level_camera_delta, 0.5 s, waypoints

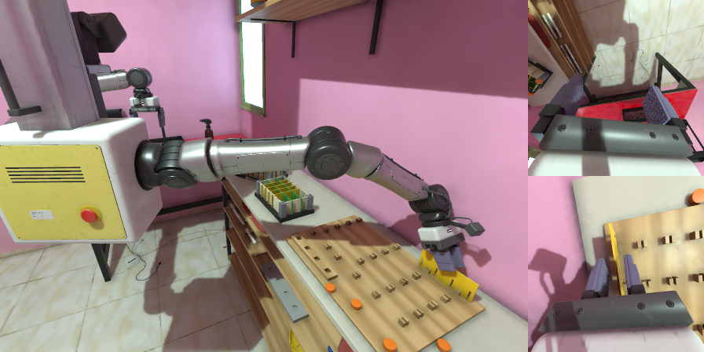R 482 480 494, 23 82 -53, -91 0 -41, 26. L -470 220 1011, 0 100 0, -100 0 0, 94. Base. Camera 557, 0 41 91, 100 1 0

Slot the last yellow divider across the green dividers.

R500501498501500499474 L500500500500500500500 B500500500
